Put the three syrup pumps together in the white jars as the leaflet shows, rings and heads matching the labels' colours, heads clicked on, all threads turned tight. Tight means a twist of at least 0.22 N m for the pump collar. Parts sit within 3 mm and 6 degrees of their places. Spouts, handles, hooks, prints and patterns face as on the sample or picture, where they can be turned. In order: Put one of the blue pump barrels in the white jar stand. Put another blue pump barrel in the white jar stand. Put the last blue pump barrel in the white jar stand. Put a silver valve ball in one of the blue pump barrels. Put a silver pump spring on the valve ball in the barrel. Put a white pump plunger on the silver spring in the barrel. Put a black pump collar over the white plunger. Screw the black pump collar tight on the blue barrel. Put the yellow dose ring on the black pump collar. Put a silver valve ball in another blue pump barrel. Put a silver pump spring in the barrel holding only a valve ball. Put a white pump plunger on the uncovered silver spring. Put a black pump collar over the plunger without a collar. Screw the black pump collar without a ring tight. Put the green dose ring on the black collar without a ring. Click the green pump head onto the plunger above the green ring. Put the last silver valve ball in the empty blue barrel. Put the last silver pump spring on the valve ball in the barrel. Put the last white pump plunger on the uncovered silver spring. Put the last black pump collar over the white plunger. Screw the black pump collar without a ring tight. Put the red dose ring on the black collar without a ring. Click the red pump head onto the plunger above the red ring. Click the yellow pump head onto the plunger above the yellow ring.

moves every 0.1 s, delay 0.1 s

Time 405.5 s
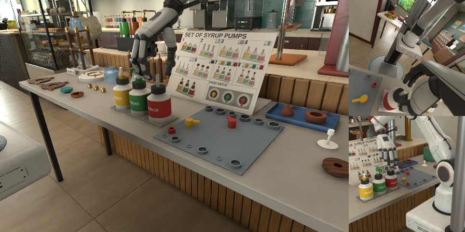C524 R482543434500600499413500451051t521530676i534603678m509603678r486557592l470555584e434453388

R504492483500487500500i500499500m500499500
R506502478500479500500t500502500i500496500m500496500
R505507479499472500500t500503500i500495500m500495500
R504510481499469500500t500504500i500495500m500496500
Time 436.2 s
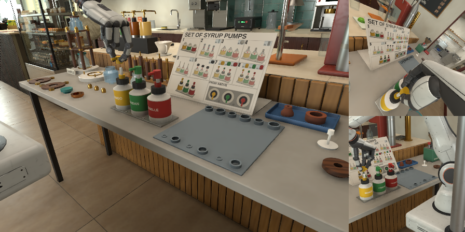C524 R444536467501600500593499463016t521547677i534584678m509585678r486560580l469560572e393434380

hold
hold
hold
R500499499500501500500
R501499498
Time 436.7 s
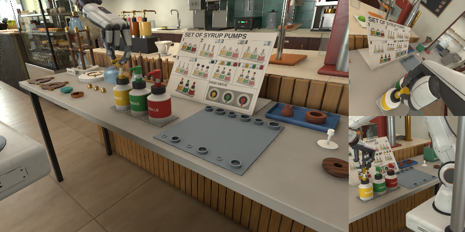C524 R444537467500600500593500463016t521547677i534584678m509585678r486560580l469560572e393434380

Rt503515496i498490497r499501499
R501499498
hold
hold
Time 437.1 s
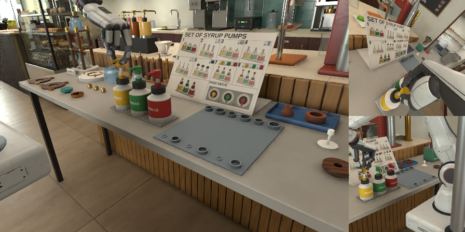C524 R444537467500600500593500462016t522547677i534583679m509585678r485561579l469560572e393434381

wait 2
R500500498500501500500
R501501498500502500500
R501501499500502500500
R501500499500502500500
hold
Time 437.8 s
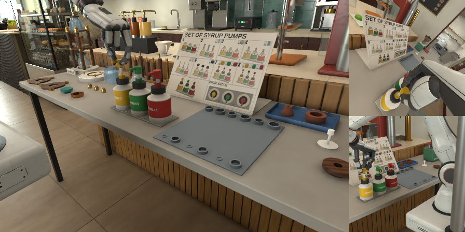C524 R444538467500600500592500460016t522547677i534583679m509585678r485561579l469560572e393434382

R500499498501502499500
R500500498
R500501499500502500500
R500501499
